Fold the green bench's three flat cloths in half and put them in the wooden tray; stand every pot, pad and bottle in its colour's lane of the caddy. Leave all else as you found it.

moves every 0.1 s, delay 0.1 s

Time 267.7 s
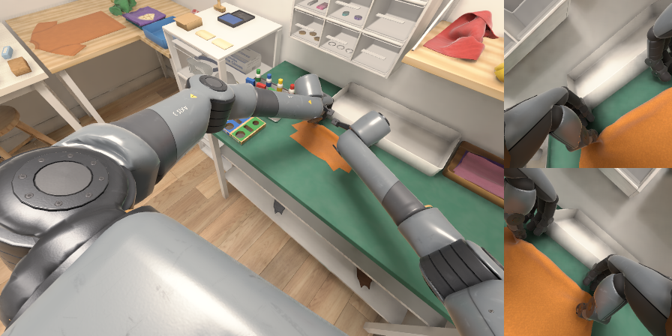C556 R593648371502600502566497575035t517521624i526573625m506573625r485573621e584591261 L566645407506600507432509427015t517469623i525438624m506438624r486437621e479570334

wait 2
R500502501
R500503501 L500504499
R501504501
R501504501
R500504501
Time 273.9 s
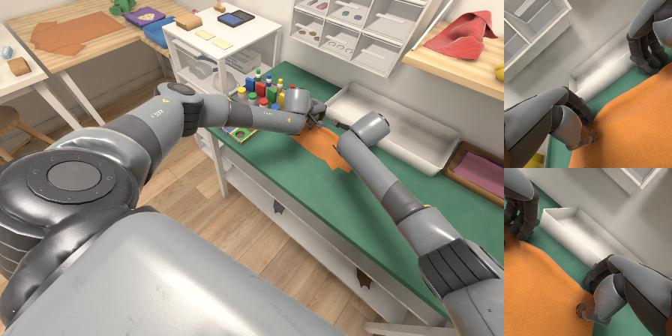C556 R592649371501600502566497575036t517520623i526573625m506573625r485573621e583591262 L559646400512598513432517428016t517469624i525437624m506437625r486437621e463575335

Rt500500501r500497500 L497506496t501500500
R501504502t500506499i500496499m500498499r501494500 L497506495
Rt500502500i500498500m500498500r500499500 L497506495t501504500
R502503501t501506500i500498500r500497500 L498506494t500507501
Rt502514497i500494499m500497499r500497500 L498506494t500509502
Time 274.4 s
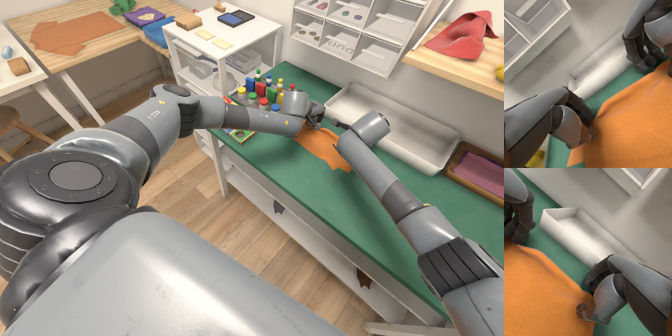C556 R592649371501600502566498575033t516521623i526570624m506570624r485569621e583591262 L558647398512598513432518428009t517463622i525437624m506437625r486437621e460576334

R502503501t501504500i500499500m500498500r500500501 L497506494t500511502
R502503501t501506499i500497500m500497500r500496500 L496507493t500512503
Rt500497501i500501501m500499501r500501500 L496507493t500514503
R501503501t500501500i500499500r500497500 L496507493t499515503
Rt500509498i500495499m500498499r500497500 L496508493t499517503
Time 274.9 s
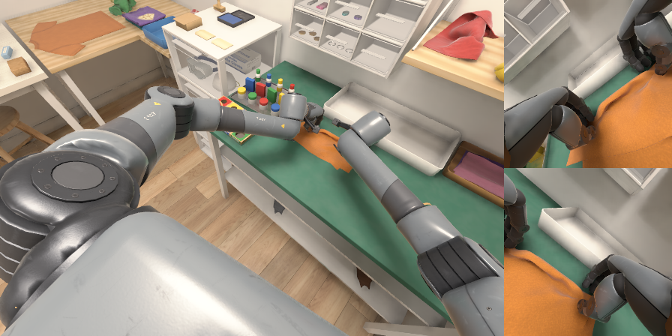C556 R593649372501600502566497575023t517527623i525567625m506567625r486566621e583591262 L556647396512598513433518428009t518462622i525437624m506437625r486437621e457576334

R501503501t500500501i500499500m500499500r500499500 Lt499518504
Rt500505499i500496499m500497499r500497500 L498508496t499519504
Rt500496502i500503501m500500501r500503500 L498508497t499520504
Rt500496501 Lt499521503
Rt500495502 Lt499522503
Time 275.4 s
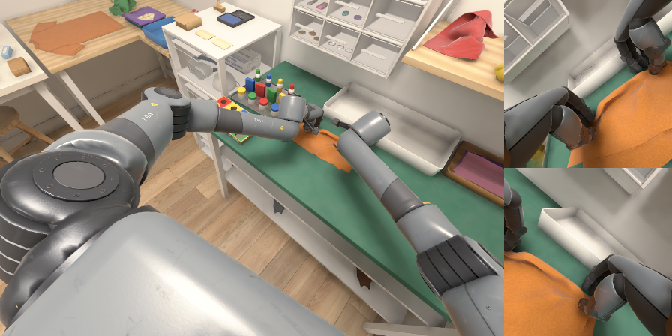C556 R593649372501600502566497575018t517530623i525565624m506566625r486565621e582591263 L556647395512598514432518429010t517464622i525437624m506437625r486437621e456577334

Rt500494501i500501500 L498507498498500501500t499522503
L498502499497500502500t499522503
L499498500497500503500t499521503
Rt499494501 L500494500496500504500t499510501r500502500
L499493499495501505500t500490498i500502499m500502499r501506500
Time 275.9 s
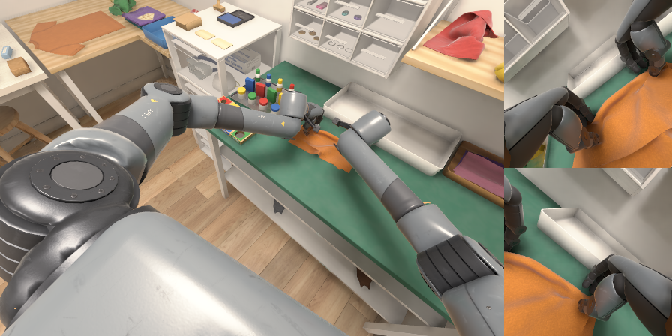C556 R593649372502600502566497575021t517529623i525566625m506566625r486567621e582590262 L556646394509599510432513428028t516482625i525437624m506437625r486437621e457573335

Rt500494501 L497494498494501505500t501479496i500504499m500503499
Rt500494501 L493497495494500506500t501490499i500499501m500499500r500498500
Rt500493501 L491498493494500506500t500498500i500498501
L491499491493500507500
L491501491493500507500e502487503
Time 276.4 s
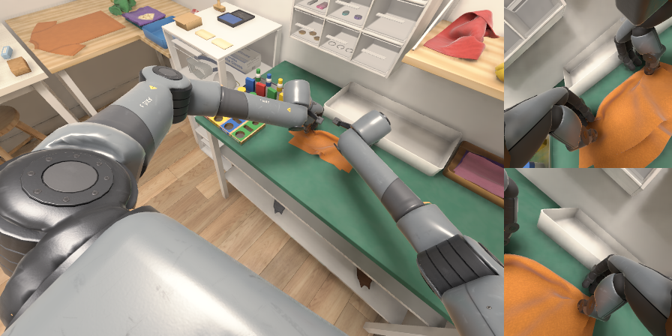C556 R593649372501600502566497575023t517527624i525566625m506566625r486567621e582590262 L552644391499600498431498427015t517469623i525438625m506437624r486438621e458566337

L492503493494500506500
L493506494495500505500
L495508495496500503500
L498509498
L500508500
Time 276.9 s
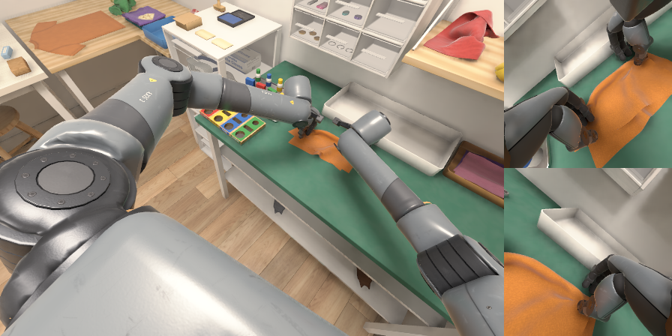C556 R593649372501600502566497575023t517526624i525566625m506566625r486567621e582590262 L548646387491599489432485428016t517469624i525437625m506437624r486437621e459564338

R500503499
Rt500496501 L499505499500500501500
R500504500 Li500498501
Rt499497501 Lm500499501
Rt499498500 Li500497501
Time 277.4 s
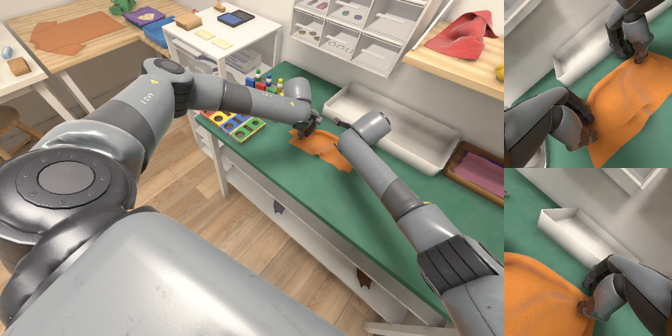C556 R593649372501600502566497575024t517525624i525566625m506566625r486567621e582590263 L548647388491599489432486428015t517469624i525439624m506438624r486437621e460565338

R500504499t500503499i500499499m500498499r500495500
R500504498t501510498i500495499m500496499r501493500 L499504500
R500503498t500505500i500496500m500496500r500496500 Li500497501
R500503498t500504500 L500504500i500497501
R499503499t500503500i500497500m500496500r500499500
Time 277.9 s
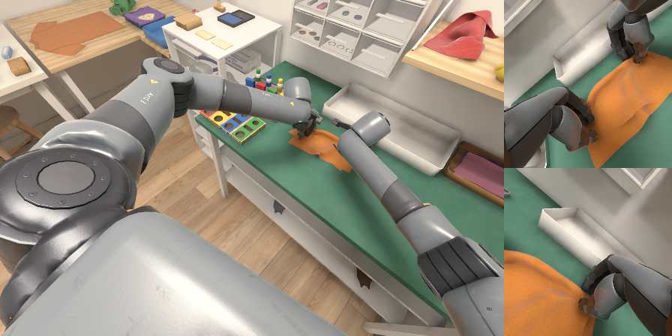C556 R593649371501600502566497575014t517531623i525562624m506562625r486561621e583591262 L548647388491599489432486428015t517469624i525438625m506438625r486437621e460565338

R499503499t500503499i500499499m500498499r500496500 L500503500i500496501m500499501
R499503498t501513496i499493498m500496498r500495500
R499503498t503526490i499486495m500493497
R499502499t504531485i499483493m500491496
R498501499t504524488i499485494m500492497r500498500 Li500496500m500498500
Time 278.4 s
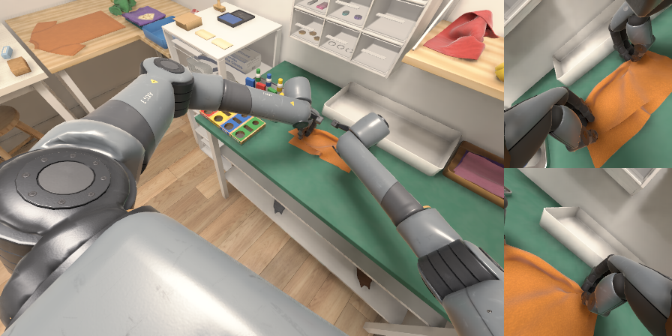C556 R592649370502600502566497575000t517545620i524557623m506557623r487557621e583592261 L548647388490599489432485428015t517469624i525438625m506438625r486437621e460564338

R499502498t504522488m500492497
Rt504522488i499483493r500498500
R500502500t504523488m500491497r500498500 Li500496501
Ri499482492r500498500
Rm500490496r500498500
Rt504524487i498482492
R500503500r500499500
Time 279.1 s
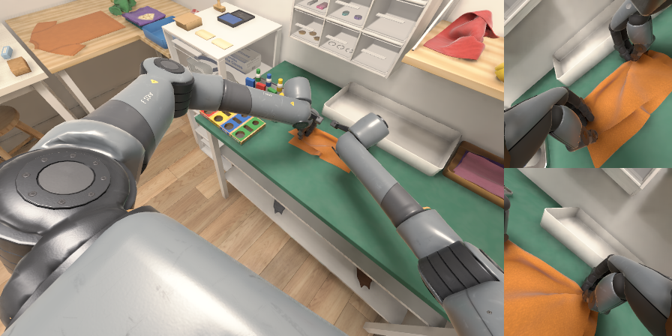C556 R592649370502600503566497575000t517546620i524556624m506556624r487552621e583592261 L548647388490599489432485428016t517469624i525437624m506437624r486437621e460564338

Ri498481492r500499500
Rm500489496 L499503499i500497502m500499501
L498503497
Rt505525486r500499500 L497503495
Rt505526486i498481491m500489495 L497504493
Rr500499500 L497504493i500499500m500501500
L497504493m500501499
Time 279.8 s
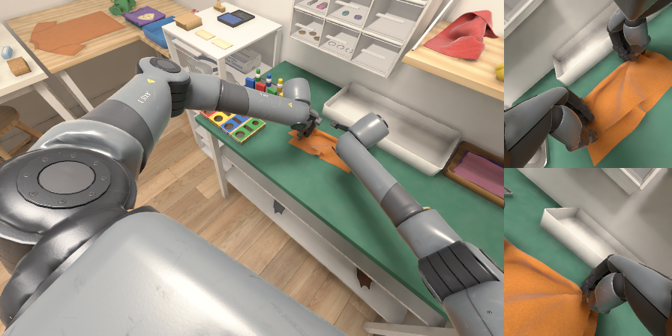C556 R592649370502600503566497575000t517546620i524555624m506556624r487551621e583592261 L547646386491599489432486428018t517469624i525434626m506436625r486437621e457564338

Rr500499500 L496504493i500501499
L496504493i500502499
Rm500488495 L496503494
L497503494i500502500
Rt505526485 L497503494
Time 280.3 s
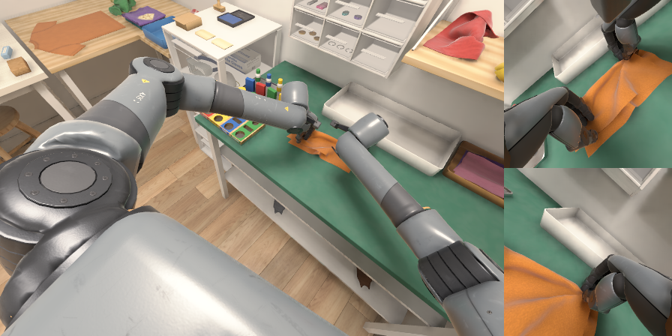C556 R592649370502600503566497575000t517546621i524555624m506555624r487550621e583592261 L545646382490599489432486428017t517469624i525436625m506437624r486437621e454564338

R500503499i498481491 L497503494
L496503494i500501500
R500503500 L496503494
Rr500499500 L497503495
Rt505527485
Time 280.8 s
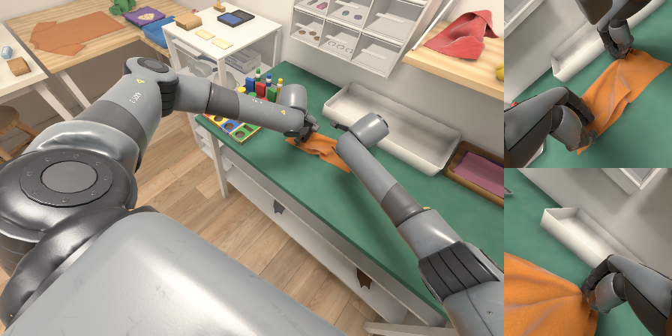C556 R592649370502600503566497575000t517546620i524553623m506555625r487550621e583592261 L544647379491599489432486428016t517469624i525437625m506437624r486437621e452564337

Rm500488494
hold
hold
R501503500 L499498500i500501499
L500494500500500500500
L501488501502500499500
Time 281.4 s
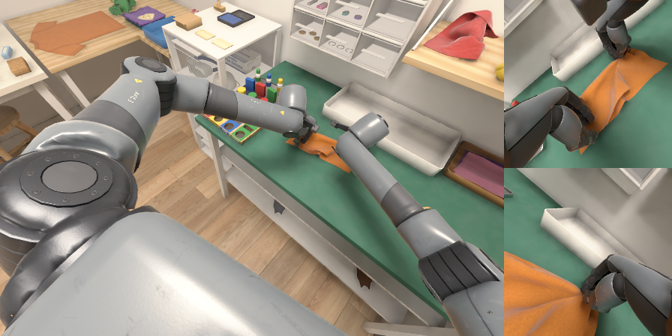C556 R592649370502600503566497575000t516546621i524553623m506555625r487549621e583592260 L544645379491599489432486428015t517469624i525438624m506437624r486437621e451563337

L502486503502500499500t500502500i500497500m500498500r500498500
L507489508503499498500i500497501
R501502500 L512493514504498497500t500503500i500496501m500497500r500497500
L515496518504497496500t500503500i500497500m500497500r500497500
R500503500 L516497520503496496500r500497500
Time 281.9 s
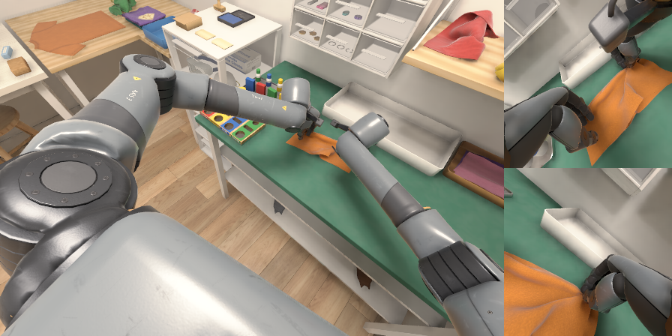C556 R592649370502600502566497575000t516546620i524553623m506555625r487549621e583592260 L548640384495600495434493426022t517472624i525434625m506434624r486434621e453563338

L516500519503496497500t500503500i500497500m500498500r500497500
L515502519503497498500m500498500
L513504517503497498500t500502500i500498500m500498500r500498500
L512505514503497498500t500502500i500498500m500498500r500498500e515504498
L509506511
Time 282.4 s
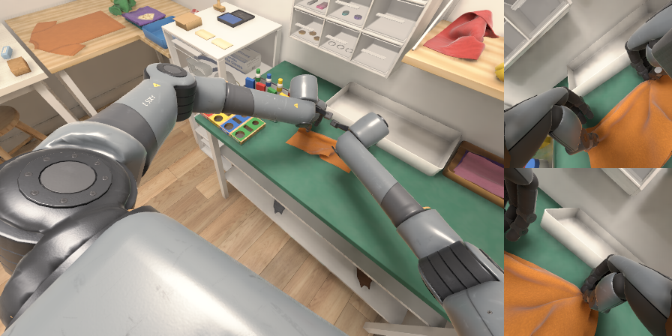C556 R591649370502600503566497575000t516546620i524553623m506555625r487549621e583592260 L556641394500600500438500421028t516475624i526431624m506431624r485430621e463567337

L506504508501499499500
L503502504
hold
hold
hold
L500502500t500499500i500501500m500501500r500501500
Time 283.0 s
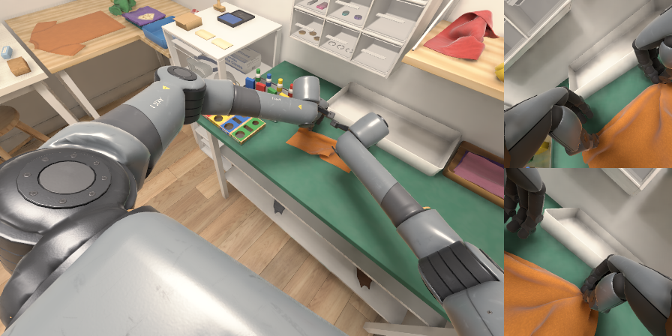C556 R591649370502600503566497575000t516546621i524553623m506555625r487549621e583592260 L558642396501600501439501421030t516476624i526430625m506430624r485430621e465568337

L500505500t500497500i500502500m500502500r500503500
L501508499t501495499m500501500
L501509499t501488498i500506499m500502500r500505500
L500508499t500499500i500501500m500500501r500503500
L500506499t501493498i500505499m500503499r500504500
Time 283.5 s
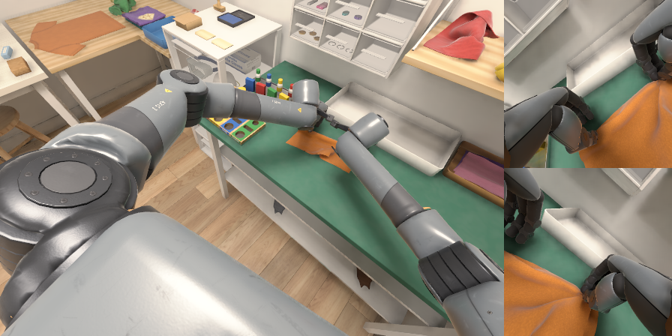C556 R592649370502600503566497575000t516546621i524553623m506555625r487549621e583592260 L558645396501600500439501421018t517468622i525435624m506432625r486435621e466570336

Lt500505501i500499501m500502500r500499500
R501502500 L501502501501499501500t500498500i500502500r500503500
Lt499505502i500498501r500498500
Li500499500
R500503500 L500501500
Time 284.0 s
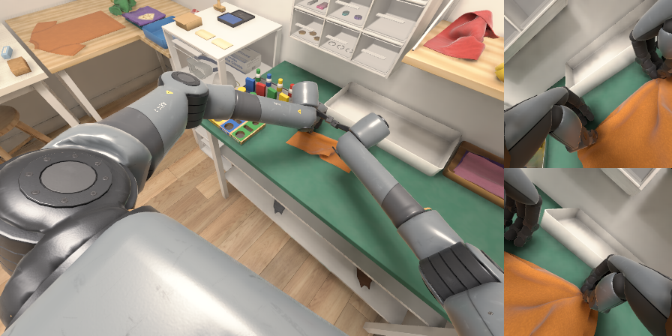C556 R592649370501600503566497575000t516546621i524553623m506555625r487549621e584592260 L558646396501600500439501421021t517471624i525434625m506434625r486435621e466570336

hold
R500502500 L500502500t500501500
hold
L501502501
L501502501
hold
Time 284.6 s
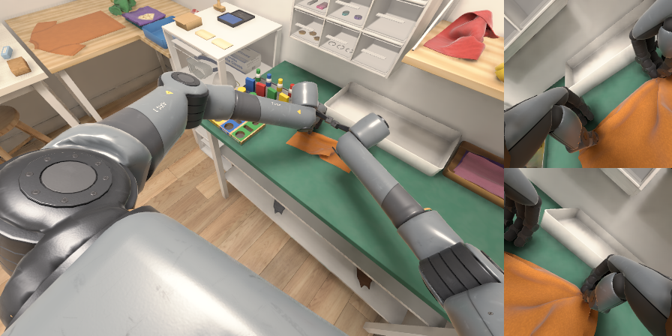C556 R592649370501600503566497575000t516546621i524553623m506555625r487549621e584592260 L558646396501600500439501421022t517473624i525434625m506434625r486434621e466570336

hold
hold
Lt500497499i500501500r500505500
L500502499t501492498i500503499m500502499r501506500
L499502498t500499500i500501500m500501500r500503500
Lt501492498i500504499m500502499r500502500
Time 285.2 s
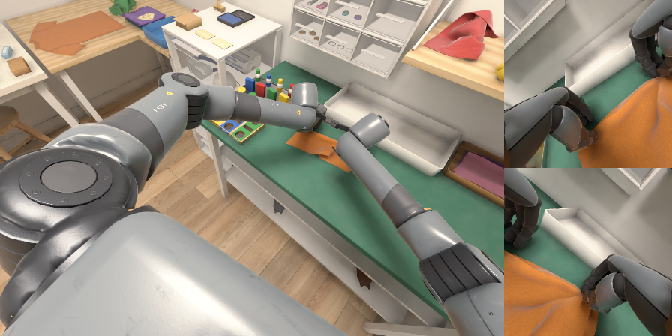C556 R592649370501600503566497575000t516546621i524553623m506555625r487549621e584592260 L557647395501600500439500421016t517468623i525436624m506435624r486439621e466570336

R501503500 L499501499t500501501i500500501m500501501
Lt500501500m500500501r500502500
R500502500 L499500499t500493498i500504499m500503499
L499500499t500500501i500503500m500502500
L499500499t500499501i500505500m500505500r500503500
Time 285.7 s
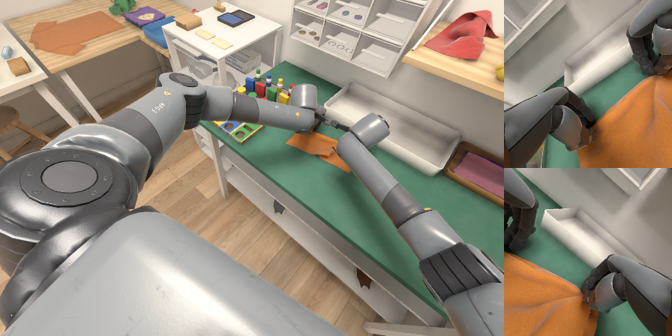C556 R592649370501600503566497575000t516546621i524553623m506555625r487549621e584592260 L557647394501600500439501421009t517463622i525439624m506438624r486440621e465570336

L499500499t500500502
L499501498t500497500i500505500m500505500r501506500
Lt500495500i500505500m500505500r501506500
L500501499t500495500i500505500m500505500r501506499
Lt500496500i499506500m500505500r501506499
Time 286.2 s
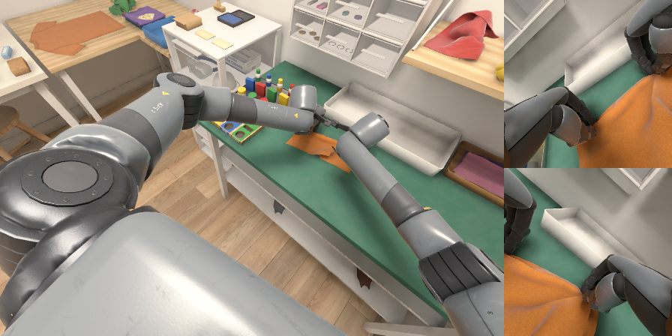C556 R592649370501600503566497575000t516546620i524553623m506555625r487549621e583592260 L556647394501600501439501421000t517461624i524445625m506444625r487448621e464571336

Lt500495500i499506500m500506500
L500501500t500493499i499507498m500506499r500503500
Lt500496499i500505499
Lt502480493i499513495m500506497
L500503501t504466485i498520491m500509495
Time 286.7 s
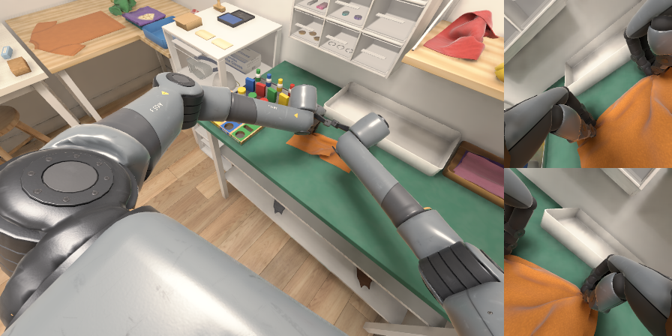C556 R592649370501600503566497575000t516546620i524553623m506555625r487549621e583592260 L556647394501600501439501421000t516461625i524448625m506449625r487452621e464570336

Lt506459478i498526487m500512493
Li498524488
hold
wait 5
L499501500500501500500
L499499500501503500500
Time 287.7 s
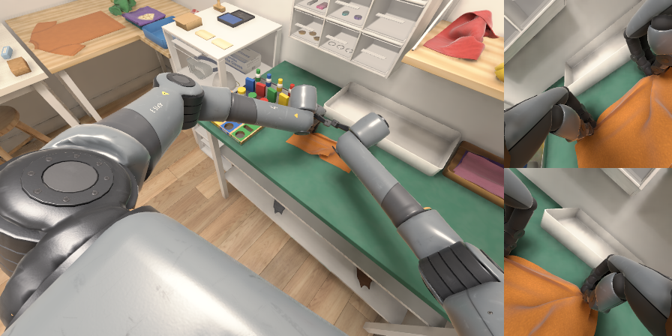C556 R592649370501600503566497575000t516546620i524553623m506555625r487549621e583592260 L556647394501600501439501421000t514458624i524451624m506449625r487452621e463571336

L499497501501504499500
L499494501502506499500
L499492501502507498500
L500492501502507498500
L499494501501505499500
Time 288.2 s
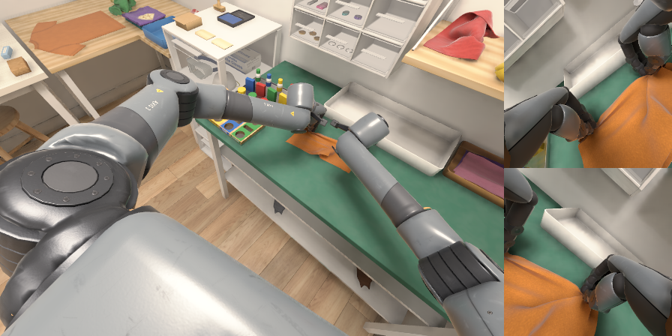C556 R591649370502600503566497575000t516546620i524553623m506555625r487549621e583592260 L556644394504600504431505428000t513456623i524452624m506448625r487452621e460569337

L500497501501503499500
L500498501
L499500501500501500500t509465480
hold
L500500501
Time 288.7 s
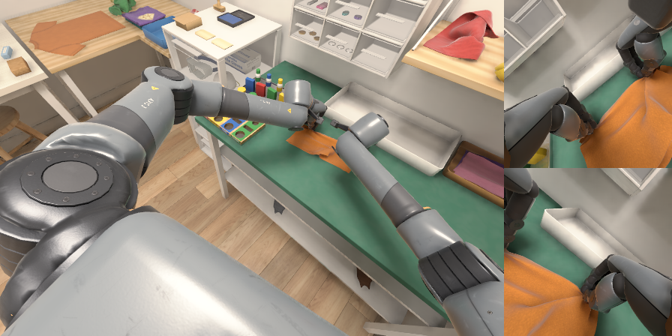C556 R591649370502600503566497575000t516546620i524553623m506555625r487549621e583592260 L556643394505600505428507431000t513456623i524452624m506448626r487452621e459568337

Lt509465481m500513493
L500499501t507474487i499512494m500509495r500498500
L500498501499501501500t505489496i500504498m500505497r500497500
L500498501499502501500t504507500i501491501m500495499r499490501
L500499501499502501500t504504501i500495501m500500499r500496500
L500499500499502501500t503510501i501488502m500496499r499493500
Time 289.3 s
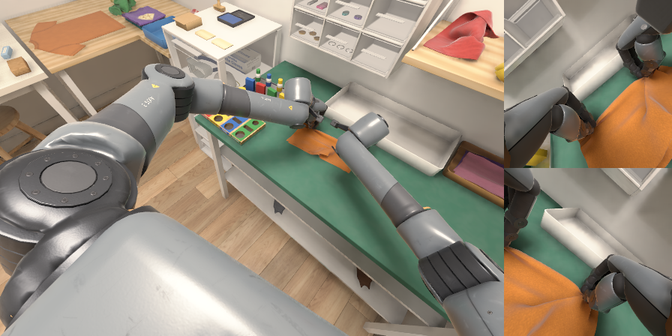C556 R591649370502600503566497575000t516546620i524553623m506555625r487549621e583592260 L556642394504600504426505432000t515458623i524448624m506445625r487446621e460566337

L501499500499502501500t501505501i500497500m500498500r500498500
L501500500499502501500t500508500i501493499m500493500r499492500
Lt500501500i500500499m500499500r500498500
L500501500499502500500t500505500i501494500m500494500r499494500
L499502500t500502500i500498500m500498500r500498500
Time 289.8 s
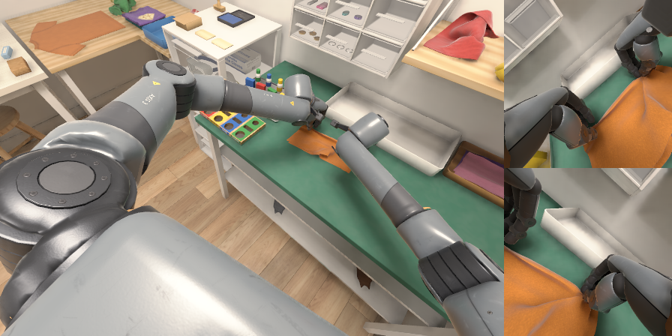C556 R591649370502600502566497575000t516546620i524553623m506555625r487549621e583592260 L556641394502600502424503435010t517466624i525440625m506440625r486440621e461565338

L499503501500501501500t500507500i501493500m500493500r499493500
L499504501t500508500i501492500m500492500r499492500
L500505500
L500507500499500500500t500501500i500499500m500499500r500499500
L501508500t500501500i500499500m500499500r500499500
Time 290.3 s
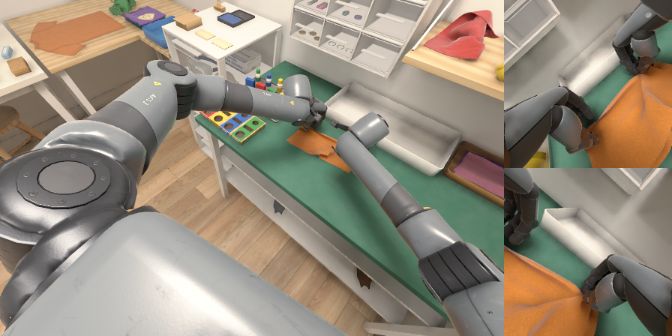C556 R591649370502600502566497575000t516546620i524553623m506555625r487549621e583592260 L555644394501600502423502436029t517475624i526430625m506431625r485430621e461566337

L501508500
Li500499500m500499500r500499500
hold
hold
hold
hold
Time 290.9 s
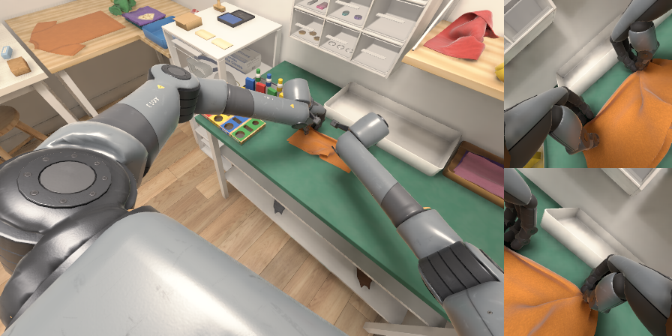C556 R591649370502600502566497575000t516546620i524553623m506555625r487549621e583592260 L556646394502600501423502436029t517476624i526430625m506430625r485430621e462567337

L500500500
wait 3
L500502500
L500503500
L501503500
L501503500
L500503500
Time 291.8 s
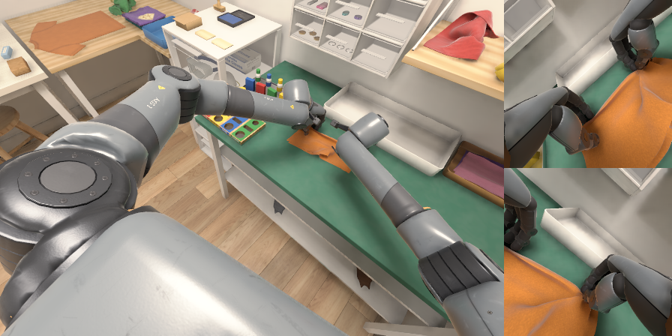C556 R591649370502600502566497575000t516546620i524553623m506555625r487549621e583592260 L556647394502600501423502436029t517476624i526430625m506430625r485430621e462568337

L500503500
L500503500
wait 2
Lt500497500i500501500m500501500r500505500
L499503499t500492498i500504499m500502499r501506500
L498504499t500496500i500504500m500504500r500503500
L497503499t501490498i500505499m500502499r500503500
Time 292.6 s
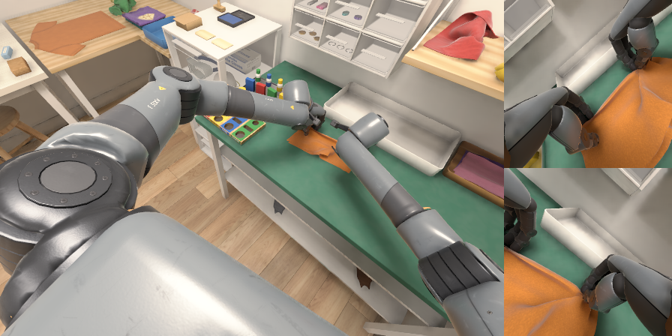C556 R592649370502600503566497575000t516546620i524553623m506555625r487549621e583592261 L555647394501600501423502436024t517473623i525433624m506432624r486435621e462568337

R501503500 L497503499t502479493i499511497m500505498
L498503499t504467486i499518494m500510497r500503500
L498502499t504472487i499516494m500509497
L498501498t503481491i499513495m500507498r500503500
L498502498t503482491i499515494m500506498r500503500
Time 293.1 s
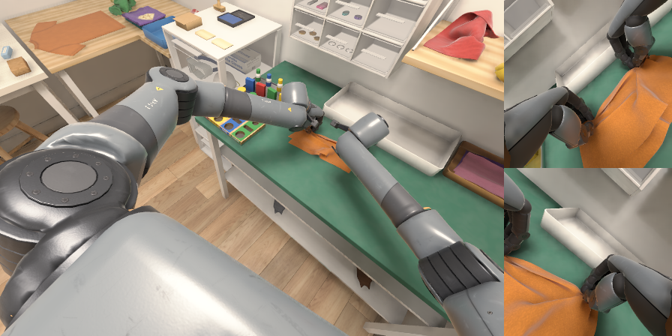C556 R591649370502600503566497575000t516546620i524553623m506555625r487549621e583592260 L554648393502600501423502436000t518454618i525440623m506440622r486438621e460568337

L498503498t503482490i499516494m500507498r500504500
L498503498t503481490i499517494m500508498
L497503498i499518494r500503500
L497504498t503480490i498518493m500508498
L496504498i498519492m500508497r500502500
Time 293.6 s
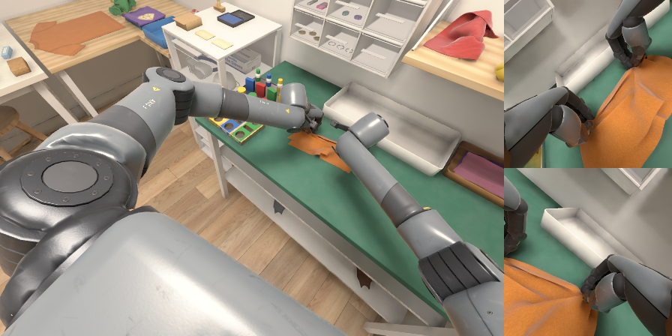C556 R591649370502600503566497575000t516546620i524553623m506555625r487549621e583592260 L553648392502600501423502436000t518453619i525440624m506441623r487443621e459568337

Lt503479489m500509497r500502500
Li498520492
Lt503479488
Lr500501500
Lt504478488m500509496
R501500500 L498502499i498521491
R501494500501500499500 L498496499501499500500r500501500
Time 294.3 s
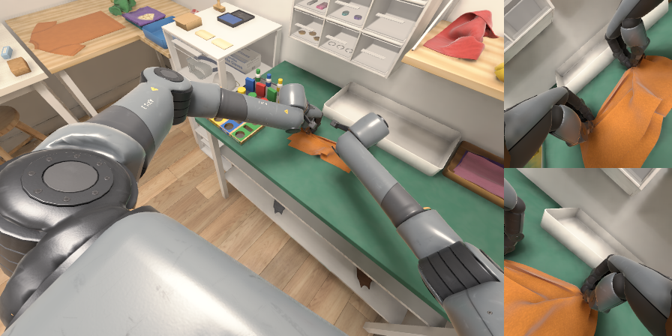C556 R591649370502600503566497575000t516546620i524553623m506555625r487549621e583592260 L553647392502600501423503436000t518453619i525440624m506441623r487445621e458568337

R501486499503500497500 L499487499503498497500m500510496
R501477497504500495500i499482492 L501476499504498495500
R502473496505499494500 L502472498505498494500
R504474496506499494500 L503473497506497494500t504477487
R506477495506498494500 L505477495506497494500
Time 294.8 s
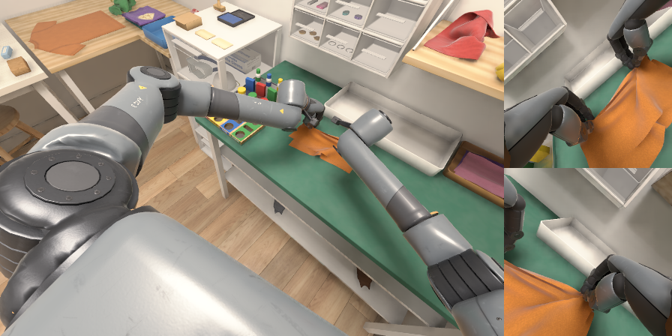C556 R592638369509599510565487575000t516547620i524553624m506555625r487549621e588593256 L554637390509599509426513434000t518453619i525440624m506442623r487446621e450568336

R509480493506498494500m500487494 L508480493506497494500
R513483490506498495500e518501483 L512482489506497494500
R518484487507498495500 L516483485506497494500
R522485484506498495500r500499500 L520485481505497494500e505510497
R526488482506497495500 L524488478505498494500
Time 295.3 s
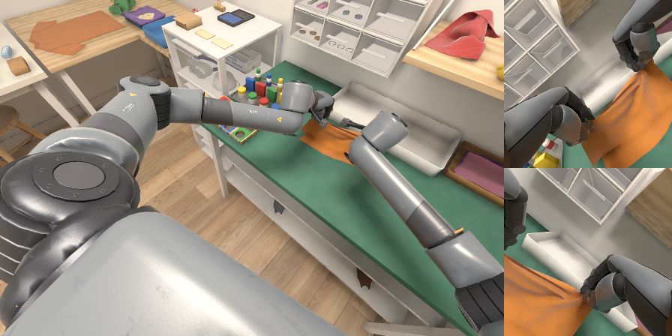C556 R600627364519596523560471575000t516547620i524552624m506555625r487549621e598594246 L560626385520596521432528432000t518453619i525440624m506442623r487446621e449573334

R528490481506497496500 L525491477505498495500
R528493481505497496500 L525494476505498495500
R525496483504498497500 L523495479504498496500
R519498487503498498500 L517499484503499498500
R511500493502499499500 L510500491502499498500e508503499
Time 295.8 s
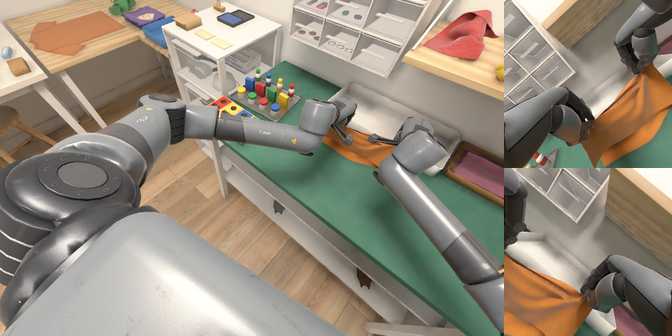C556 R614623355524592533554460574000t516547620i524552624m506555625r487548621e606595232 L574622374527592529438540433000t518453619i525440624m506443623r487446621e456581331

R505500498501500499500 Le503500500
L500500500
hold
hold
hold
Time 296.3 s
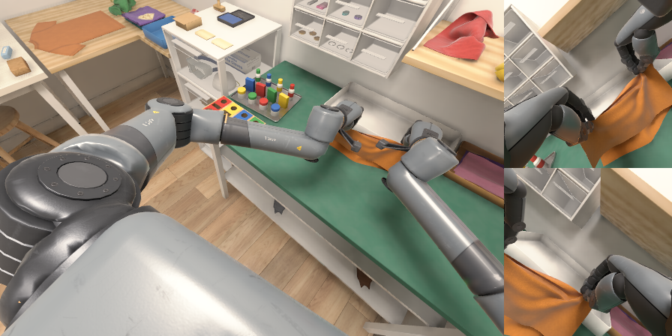C556 R616623354524591534553458574000t516547620i524552624m506556626r487548621e606595231 L576622372528591531439542433000t518453619i525440624m506443623r487446621e457581331

hold
hold
Re497504499
Re486515499
Re476524500
R500500500e471526501
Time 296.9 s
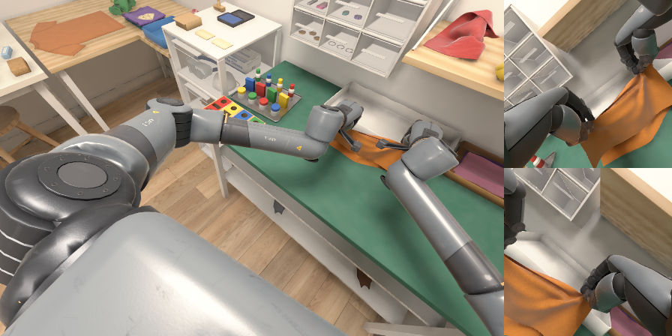C556 R616623354524591534553458574000t516547620i524552624m506556626r487548621e600601231 L576622372528591531439541433000t518453619i525440624m506443623r487446621e457581331

R500499500e468524503
Re467521505
Re466518506
Re470514506
hold
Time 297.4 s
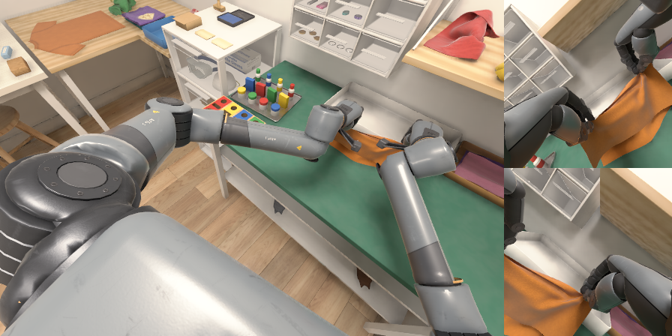C556 R616623354524591534553459574000t516547620i524552624m506556626r487548621e583611233 L576622372528591531439541433000t518453619i525440624m506443623r487446621e457581331

hold
hold
hold
hold
R505500497501500499500 L504500496
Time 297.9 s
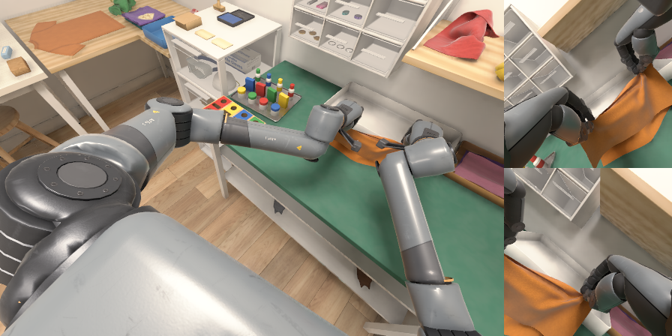C556 R616623354524591534553458574000t516547620i524552624m506556626r487548621e582611233 L576622372528591531439541433000t518453619i525440624m506443623r487446621e457581331

R511500493 L510500492501499499500
R518501489502499499500 L516500487502499499500
R523501486503498498500 L521500483503498498500
R527502483504498498500 L525500480503497497500
R529501482504499498500 L527500479503497497500e527508491
